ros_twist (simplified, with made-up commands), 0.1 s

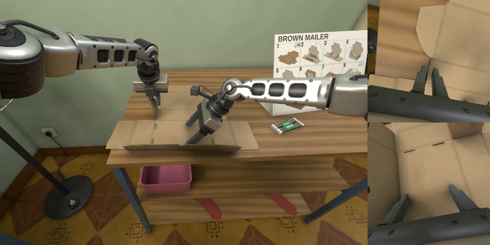R 508 -21 18, 0 59 -81, 100 0 0, 85. L 635 109 58, 24 0 -97, 0 -100 0, 14. Base. Head 0 42. Camera 121 0 411, 74 0 -67, 0 -100 0

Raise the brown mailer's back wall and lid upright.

right_twist: {linear: {x: 0.000, y: 0.000, z: 0.000}, angular: {x: 0.00, y: 0.00, z: 0.00}}
right_gripper: {position: 0.085}
left_twist: {linear: {x: -0.003, y: 0.001, z: 0.004}, angular: {x: 0.00, y: 0.00, z: 0.00}}
left_gripper: {position: 0.009}
cmd_vel: {linear: {x: 0.000, y: 0.000}, angular: {z: 0.00}}
head: {pan: 0.00, tilt: 0.00}
